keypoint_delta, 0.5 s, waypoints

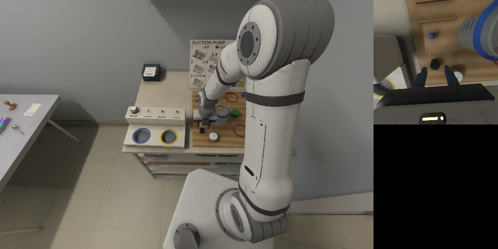R 89 653 404, 0 100 -1, 100 0 -2, 44. Base. Head 20 57. Camera 717, 0 84 54, 100 0 0

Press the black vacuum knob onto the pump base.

R499524499498500503498500501 B500500500
